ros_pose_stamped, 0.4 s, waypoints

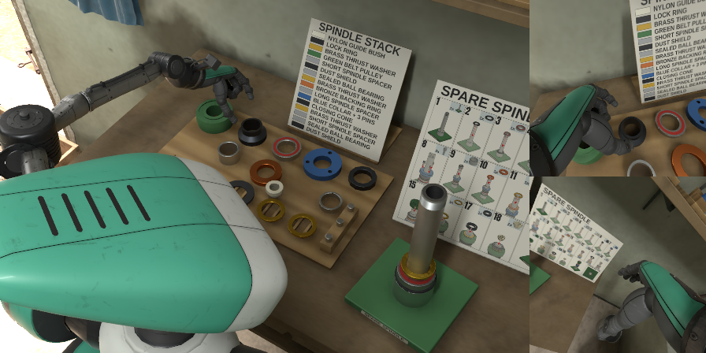R 466 -406 405, 2 0 -100, 100 3 2, 96, tips 15 -12 123, 21 106 124, 4 106 125, -13 107 122, -28 104 102. L 641 401 94, 11 -45 -88, -98 -21 -2, 46, tips 15 -5 124, 15 -88 125, 6 -44 74, -10 -40 66, -21 -39 59. Base. Camera -149 -341 1050, 51 44 -74, 61 -79 -5
right_pose: {position: {x: 0.4663, y: -0.4063, z: 0.4048}, orientation: {x: 0.696, y: 0.718, z: 0.007, w: 0.008}}
right_gripper: {position: 0.0960}
right_thumb: {thumb_x: 0.0149, thumb_y: -0.0120, thumb_z: 0.1231}
right_index: {index_x: 0.0211, index_y: 0.1056, index_z: 0.1242}
right_middle: {middle_x: 0.0039, middle_y: 0.1063, middle_z: 0.1253}
right_ring: {ring_x: -0.0125, ring_y: 0.1067, ring_z: 0.1216}
right_little: {little_x: -0.0281, little_y: 0.1044, little_z: 0.1022}
left_pose: {position: {x: 0.6415, y: 0.4008, z: 0.0938}, orientation: {x: 0.753, y: -0.612, z: 0.191, w: 0.145}}
left_gripper: {position: 0.0459}
left_thumb: {thumb_x: 0.0152, thumb_y: -0.0049, thumb_z: 0.1242}
left_index: {index_x: 0.0150, index_y: -0.0881, index_z: 0.1252}
left_middle: {middle_x: 0.0063, middle_y: -0.0436, middle_z: 0.0739}
left_ring: {ring_x: -0.0099, ring_y: -0.0402, ring_z: 0.0661}
left_little: {little_x: -0.0212, little_y: -0.0395, little_z: 0.0592}
base: {forward: 0.0000, left: 0.0000, turn_left: 0.000}

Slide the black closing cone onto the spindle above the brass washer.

right_pose: {position: {x: 0.4663, y: -0.4065, z: 0.4047}, orientation: {x: 0.696, y: 0.718, z: 0.007, w: 0.008}}
left_pose: {position: {x: 0.6435, y: 0.3862, z: 0.0574}, orientation: {x: 0.753, y: -0.613, z: 0.191, w: 0.145}}
left_gripper: {position: 0.0357}
left_thumb: {thumb_x: 0.0152, thumb_y: -0.0139, thumb_z: 0.1243}
left_index: {index_x: 0.0150, index_y: -0.0781, index_z: 0.1252}
left_middle: {middle_x: 0.0063, middle_y: -0.0436, middle_z: 0.0728}
left_ring: {ring_x: -0.0099, ring_y: -0.0402, ring_z: 0.0648}
left_little: {little_x: -0.0212, little_y: -0.0385, little_z: 0.0592}
base: {forward: 0.0000, left: -0.0001, turn_left: 0.000}
